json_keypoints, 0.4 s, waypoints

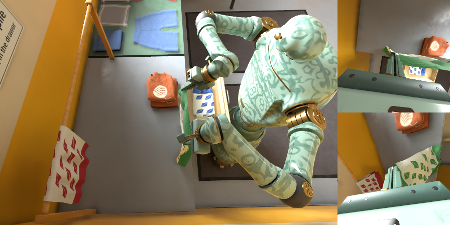R 509 18 1180, 65 -8 -76, -75 9 -65, 2. L 535 255 1183, 32 -12 -94, -13 -99 8, 2. Base. Camera 628 445 1896, -5 -41 -91, -99 13 -1
{"right": {"points": [431.7, 27.2, 1271.2, 517.6, 16.8, 1187.3, 501.0, 18.7, 1173.0]}, "left": {"points": [496.4, 269.9, 1295.7, 533.4, 244.1, 1183.9, 536.4, 265.9, 1182.1]}, "base": [0.0, 0.0, 0.000]}

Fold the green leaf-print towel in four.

{"right": {"points": [472.0, 22.1, 1232.8, 562.4, 11.2, 1154.1, 548.2, 12.7, 1140.1]}, "left": {"points": [533.7, 266.8, 1258.5, 579.5, 239.2, 1150.5, 582.9, 262.4, 1148.5]}, "base": [0.2, 0.2, -0.001]}
